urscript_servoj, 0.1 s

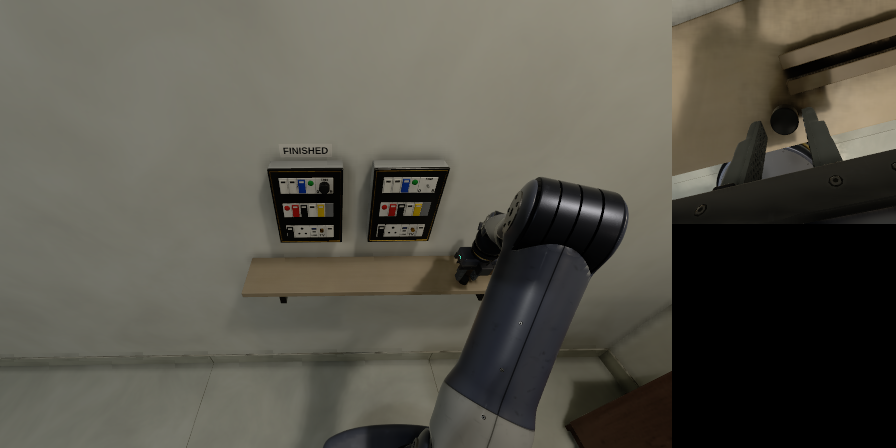R joints 30 45 78 6 49 -33, 530 -251 831, 16 0 -99, -1 -100 0, 36. Torso joints 423. Base. Camera 26 151 1459, 77 -1 -64, -2 -100 0
servoj([0.5237, 0.7782, 1.3645, 0.1031, 0.8601, -0.5806])
rq_move(172)
set_torso([0.423])
set_base([0.000, 0.000, 0.0000])

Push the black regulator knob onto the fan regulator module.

servoj([0.5232, 0.7939, 1.3675, 0.1047, 0.8406, -0.5827])
